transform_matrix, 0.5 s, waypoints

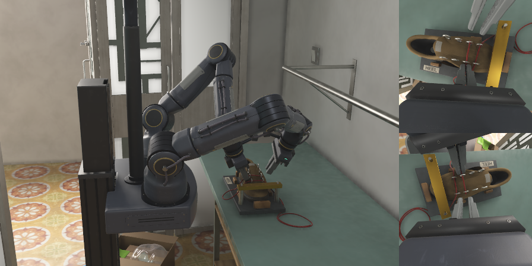R 465 21 912, -32 37 -87, 15 93 34, 13. L 376 37 882, 40 25 -88, 9 -97 -23, 2. Base. Camera -24 -1472 1535, 14 94 -30, 99 -15 0
right matrix: -0.935 0.147 -0.323 0.465 0.019 0.930 0.368 0.021 0.354 0.338 -0.872 0.912; gripper: 0.013
left matrix: 0.914 0.091 0.396 0.376 -0.012 -0.968 0.249 0.037 0.406 -0.232 -0.884 0.882; gripper: 0.002
base: 0.000 0.000 0.000

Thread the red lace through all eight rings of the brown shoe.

right matrix: -0.952 0.121 -0.281 0.462 0.012 0.932 0.362 0.025 0.305 0.341 -0.889 0.907
left matrix: 0.914 0.091 0.396 0.375 -0.012 -0.968 0.249 0.037 0.406 -0.232 -0.884 0.882; gripper: 0.000
